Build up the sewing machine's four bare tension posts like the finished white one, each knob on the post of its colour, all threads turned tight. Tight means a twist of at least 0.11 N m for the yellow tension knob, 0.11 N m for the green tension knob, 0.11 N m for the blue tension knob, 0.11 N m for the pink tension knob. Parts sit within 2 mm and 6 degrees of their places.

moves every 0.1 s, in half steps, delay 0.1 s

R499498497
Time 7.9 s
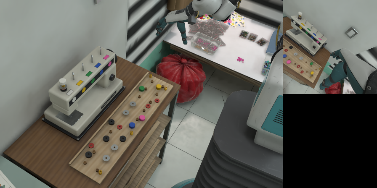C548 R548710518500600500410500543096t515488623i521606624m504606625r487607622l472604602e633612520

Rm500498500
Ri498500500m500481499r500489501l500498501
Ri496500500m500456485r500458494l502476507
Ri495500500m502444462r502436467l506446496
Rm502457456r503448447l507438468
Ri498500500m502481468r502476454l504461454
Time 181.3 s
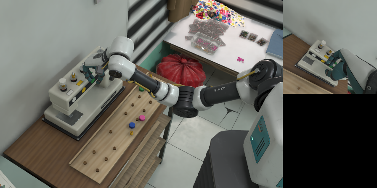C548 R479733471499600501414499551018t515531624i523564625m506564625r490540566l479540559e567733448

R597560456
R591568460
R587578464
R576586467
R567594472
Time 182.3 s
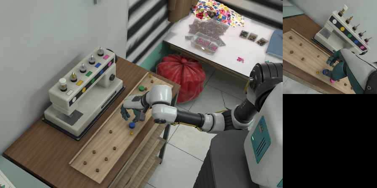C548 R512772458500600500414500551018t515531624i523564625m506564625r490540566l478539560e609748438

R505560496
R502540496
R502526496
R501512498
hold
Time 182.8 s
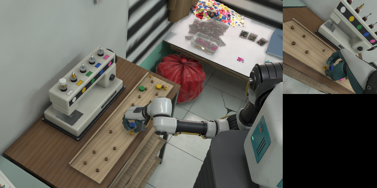C548 R513787457500600500414500551018t515531624i523564625m506564625r490540566l478539560e614748434

R498498499
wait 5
R496498498
hold
hold
hold
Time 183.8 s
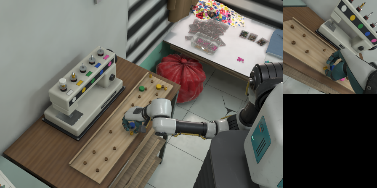C548 R513787457500600500414500551018t515531624i523564625m506564625r490540566l478539560e613748434

R501506498
R501514498
R501520498
R501518498
R500512500
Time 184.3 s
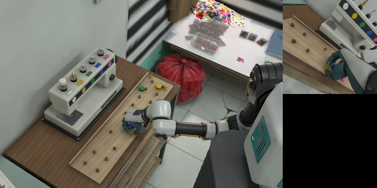C548 R513790457500600500414500551018t515531624i523564625m506564625r490540566l478539560e613748434

R500508500t500504500i500495500m500495500
hold
R499500497i500495500
R499500497t500504500i500495500m500495500
Ri500495500m500495500
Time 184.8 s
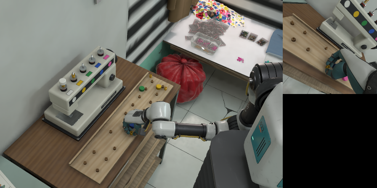C548 R513792457500600500414500551010t515534624i523559625m506559625r490540566l478539560e614748434

Rt500499500i500498500m500495500
R501500498t500503499i500498499m500499499
Rt501508497i499497498m500499498r500501498l501501498
Rt501511497r500500497
Rt501509497i499497499m500498499l501501497
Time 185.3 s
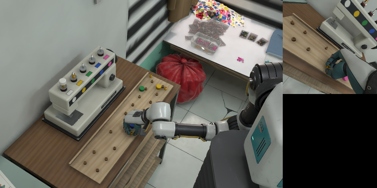C548 R513792457500600500414500551006t515535624i524556625m506556625r490540565l479539559e614748434

R498492499i499496499m500497499r500500497
R498482499498500499500t500507498i499495498r500500497l501500498
R498462499i499494498l500500498
R497444501r500500497l500500498
R494424503l500500498
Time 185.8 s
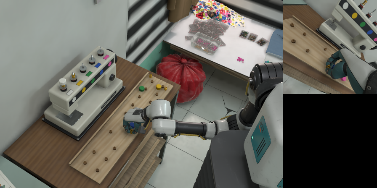C548 R513788457500600499414500551005t515536624i524557625m506556625r490540561l479540555e613748435

R489406508t501508498r500501497l500501498
R484392514l500501498
R476386519
R470386527501500498500r500501498l500501498
R462388534
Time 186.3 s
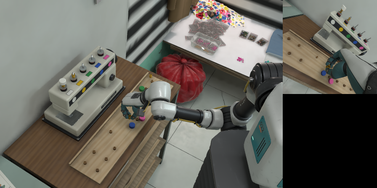C548 R508763461500600500414500551005t515537624i524556625m506556625r490541557l478541552e603746445

R455394539
R447398545r499501499
R440406550
R436414554
R429424558
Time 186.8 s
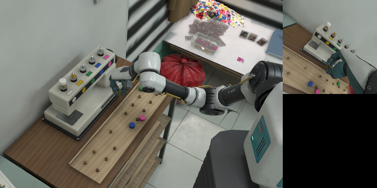C548 R497742471501600500414501551005t515537624i524556625m506556625r490542556l478542551e588738458

R423434561
R415446564
R411458566
R409472566
R411484562
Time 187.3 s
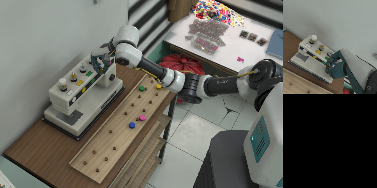C548 R477729487501600499414502551005t515537624i524556625m506556625r489542556l478542551e566725461

R421496551
R433502542
R453508530
R470506518
R485508508
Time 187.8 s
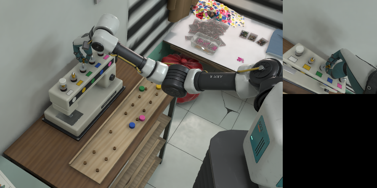C548 R461729498501600499414501551005t515537624i524556625m506556625r489542556l478542551e550712458

R493504501
R501504498
hold
hold
hold
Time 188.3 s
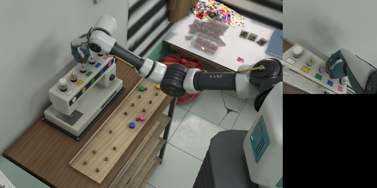C548 R459730499501600500414501551005t515537624i524556625m506556625r489542556l478542551e548711457

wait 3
R504496497
hold
hold
R504494497
hold
R504496497
R505500496
R505502494
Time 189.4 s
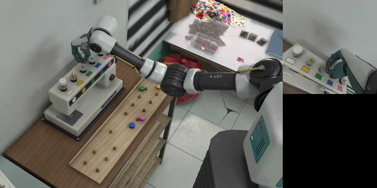C548 R460730499501600500414501551005t515537624i524556625m506556625r489542556l478542551e549711457

R505502496
hold
R502500496
hold
R502502496
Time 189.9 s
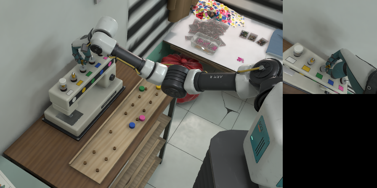C548 R460732498501600500414501551005t515537624i524556625m506556625r489542556l478542551e549712457

R503502499
R503506499
R503508499
R504508497
R504510497
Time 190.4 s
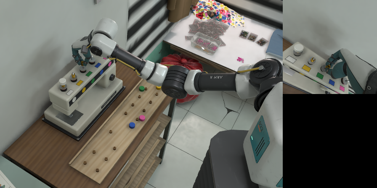C548 R460734499501600500414501551005t515537624i524556625m506556625r489542556l478542551e550713457

R502508496
R502508496
R502506496
R503506499
R503502499
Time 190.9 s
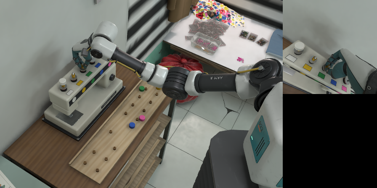C548 R460737498501600500414501551005t515537624i524556625m506556625r489542556l478542551e551714456

R503500499
Rt500508497r500501500
hold
hold
hold
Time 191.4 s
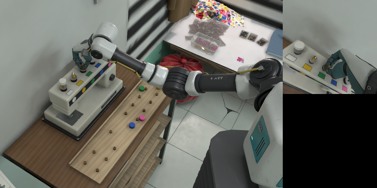C548 R460737499500600500414501551005t515537624i524556625m506556625r490543556l478542551e551714456

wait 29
Rt500504499i500498499m500499499
Rt500499500i500501500m500501500
Rt500498500i500503500m500502500
Rt500496500i500504500m500504500
Rt500496500i500504500m500504500
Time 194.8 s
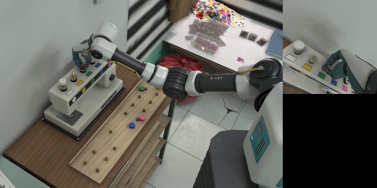C548 R460737499501600500414501551008t515535624i524558625m506558625r490543556l478542551e551714456

Rt500497500i500504500m500504500r500500501l500500501
Rr500497503l501498503
Rt500499500r500498506l500499503
R502488496m500501500r500500505l501498505
R504478497r500500503l500499503
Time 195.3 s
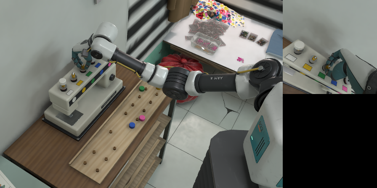C548 R460737499501600500414501551016t515532624i524563625m506562625r490541559l478540553e551714456

R512466499r500500502l500500502
R528462503r500500502l500500502
R550474508501488503500r500500502
R571498515499468502500r500500502
R586522518500450500500r500500502l501500501
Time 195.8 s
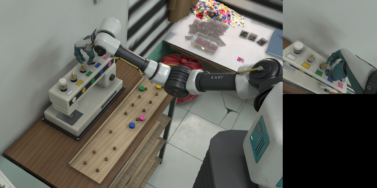C548 R464732499500600500413500549017t515531624i524563625m506563625r490541564l478540558e554715460

R587534519500444500500l501500501
R585540515500442500500r500499501
R581544513498442499500l500500501
R581548513498442499500
R579550512498444499500
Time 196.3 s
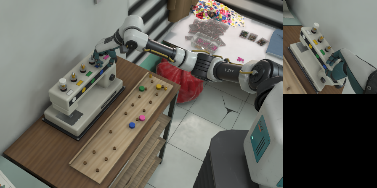C548 R485741504500600501400500503017t515531624i524563625m506563625r490540566l479539559e587712486

R580550515499444502500
R579550517497444501500
R579548521498446499500
R577546520500448500500
R579544521500450500500
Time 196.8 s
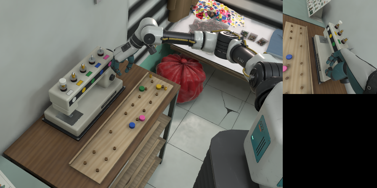C548 R502753508500600500407500462017t515531624i524563625m506563625r490540566l478539559e600698496

R581542522500450500500
R584538521498450499500
R584536521499450502500
R583532523500456500500
R585534524500466500500
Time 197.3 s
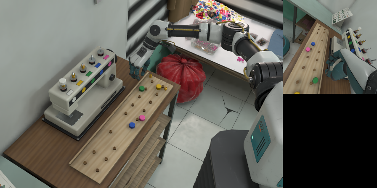C548 R521763514500600500430500428017t515531624i524563625m506563625r490540566l478539559e604690499

R585534524501480498500
R585534524500490500500
R583538523
R578544523
R569548518
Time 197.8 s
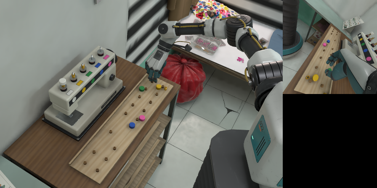C548 R541773520499600500443500418017t515531624i524563625m506563625r490540566l478539559e607685501

R554548513
R537544506
R521538502
R509526500
R504516497
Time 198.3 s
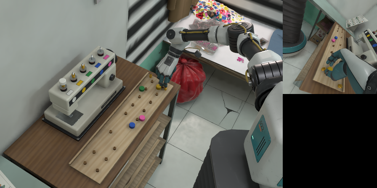C548 R552785524499600500443499418017t515531624i524563625m506563625r490540566l478539559e610693499

R502506496
hold
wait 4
R499494497
hold
hold
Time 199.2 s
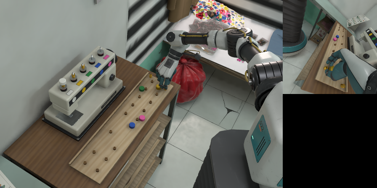C548 R553787525500600500443500418017t515531624i524563625m506563625r490540566l478539559e610696497

R500496496
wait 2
R500500496
R500508496
R500514496
R499516497
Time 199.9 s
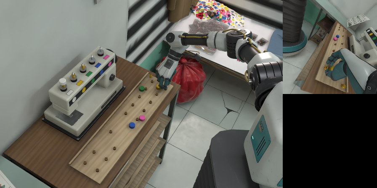C548 R553789524500600500443500418017t515531624i524563625m506563625r490540566l478539559e609698497

R500512496
R500506496
R502502496t500503500i500496500m500496500
hold
R502498496i500495500
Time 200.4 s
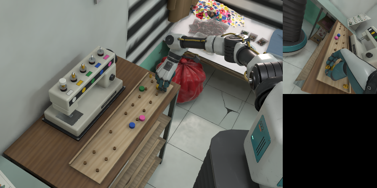C548 R552792524500600500443500418014t515532624i524561625m506561625r490540566l478539559e608702495

R500498496t500503500i500495500m500496500
Ri500495500m500496500
Rt500503501i500495500
Rt500498500i500499500m500498500
Rt501504499i499499499
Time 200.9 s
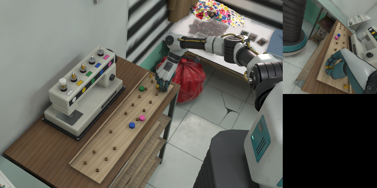C548 R552792524500600500443500418007t515534625i524555626m506556625r490540566l478539559e608703495

Rt501508497i499497499m500498499r500500497l501500498
R501494498t501511496i499496498m500497498
R499486497t501510497i499495498m500496498r500500497l501500497
R496474495i499494498r500500497
R487460495t501508498m499495498l501500498
